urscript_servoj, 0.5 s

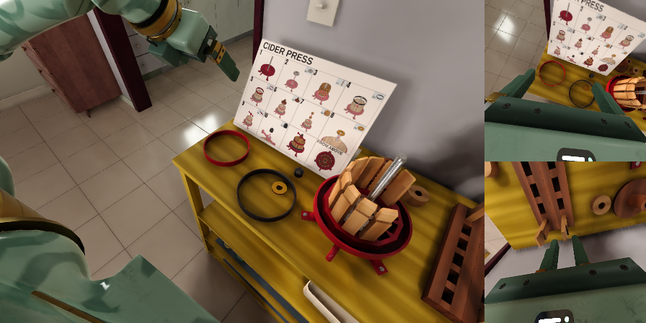R joints 89 21 -63 41 -152 114 167, 675 -275 961, 9 0 -100, 15 99 1, 26. L joints 101 80 -65 134 -135 103 21, 456 329 1131, 63 0 -77, -1 -100 0, 110. Torso joints 298. Base. Camera 147 44 1331, 55 37 -75, 55 -83 0
servoj([1.5572, 0.3685, -1.1073, 0.7190, -2.6589, 1.9870, 2.9195]) # right
rq_move(194) # right
servoj([1.7588, 1.3906, -1.1427, 2.3433, -2.3598, 1.7981, 0.3722]) # left
rq_move(0) # left
set_torso([0.298])
set_base([0.000, 0.000, 0.0000])

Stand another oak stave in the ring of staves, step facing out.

servoj([1.4986, 0.3684, -1.0893, 0.7205, -2.6557, 1.9222, 2.9485]) # right
set_base([0.000, 0.000, 0.0001])
